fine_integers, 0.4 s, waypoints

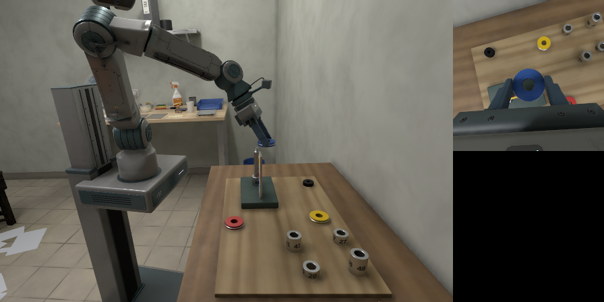R 551 -37 1095, 50 -1 -87, 0 -100 1, 53. Camera 624 -803 1328, -24 91 -33, 97 24 -5
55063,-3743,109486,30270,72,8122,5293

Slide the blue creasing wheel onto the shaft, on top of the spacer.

50965,4658,106827,28285,-7110,7671,4294
